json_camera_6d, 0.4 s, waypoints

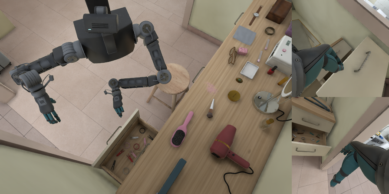R -492 77 1053, 2 40 92, 34 86 -38, 96, tips 15 -12 123, 21 106 124, 4 106 125, -13 107 122. L -174 126 1334, 30 88 36, -4 -37 93, 0, tips 14 -43 124, 17 -54 126, 6 -44 68, -10 -41 60. Base. Camera 1489, -2 -40 -92
{"right": {"position": [-0.492, 0.077, 1.053], "rotation": [0.939, -0.322, 0.120, 0.343, 0.859, -0.380], "gripper": 0.096, "thumb": [0.015, -0.012, 0.123], "index": [0.021, 0.106, 0.124], "middle": [0.004, 0.106, 0.125], "ring": [-0.013, 0.107, 0.122]}, "left": {"position": [-0.174, 0.126, 1.334], "rotation": [-0.954, 0.293, 0.071, -0.043, -0.368, 0.929], "gripper": 0.000, "thumb": [0.014, -0.043, 0.124], "index": [0.017, -0.054, 0.126], "middle": [0.006, -0.044, 0.068], "ring": [-0.010, -0.041, 0.060]}, "base": [0.000, 0.000, 0.000]}

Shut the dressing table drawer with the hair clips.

{"right": {"position": [-0.492, 0.077, 1.054], "rotation": [0.939, -0.322, 0.120, 0.343, 0.859, -0.380], "gripper": 0.096, "thumb": [0.015, -0.012, 0.123], "index": [0.021, 0.106, 0.124], "middle": [0.004, 0.106, 0.125], "ring": [-0.013, 0.107, 0.122]}, "left": {"position": [-0.148, 0.162, 1.374], "rotation": [-0.927, 0.372, 0.043, -0.043, -0.221, 0.974], "gripper": 0.000, "thumb": [0.016, -0.046, 0.123], "index": [0.017, -0.050, 0.124], "middle": [0.006, -0.043, 0.068], "ring": [-0.010, -0.042, 0.060]}, "base": [0.000, 0.000, 0.000]}
